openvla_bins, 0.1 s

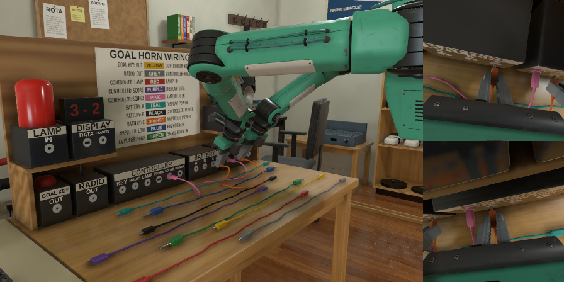R 115 59 1325, -43 80 42, 67 -3 74, 11. L 29 78 1229, -31 77 55, 67 -24 71, 11. Base. Camera 359, 0 -98 -19

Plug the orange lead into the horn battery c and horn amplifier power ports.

128 128 129 128 128 128 0 128 128 129 128 128 128 0 128 128 128
